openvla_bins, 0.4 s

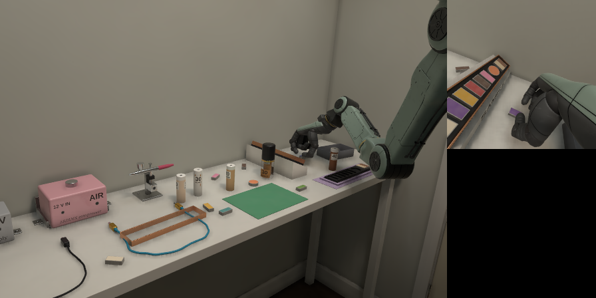R 304 28 1481, -27 94 19, -53 -31 79, 12, tips 22 35 128, 23 78 130, 8 52 90, -13 48 80. Base. Camera 1280, 3 -95 -31

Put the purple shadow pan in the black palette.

123 144 131 128 129 128 26 128 128 128 128 128 128 128 128 128 128 128 128 128 128 128
